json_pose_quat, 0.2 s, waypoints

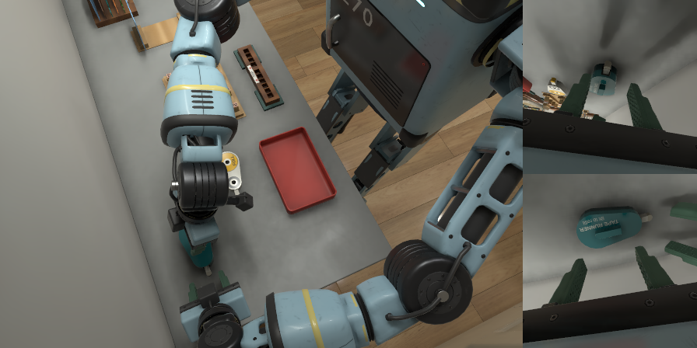R 541 86 99, 26 -4 -97, 14 99 0, 66. L 559 183 60, -10 -64 -77, 99 -15 0, 50. Base. Camera 530 330 856, -21 -34 -92, -85 53 0
{"right": {"position": [0.541, 0.086, 0.099], "rotation": [0.132, 0.069, 0.989, -0.010], "gripper": 0.066}, "left": {"position": [0.559, 0.183, 0.060], "rotation": [0.222, 0.711, 0.615, -0.260], "gripper": 0.050}, "base": [0.000, 0.000, 0.000]}

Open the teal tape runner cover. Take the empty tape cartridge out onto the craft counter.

{"right": {"position": [0.541, 0.086, 0.094], "rotation": [0.134, 0.070, 0.989, -0.010], "gripper": 0.058}, "left": {"position": [0.558, 0.181, 0.057], "rotation": [0.222, 0.710, 0.616, -0.258], "gripper": 0.032}}
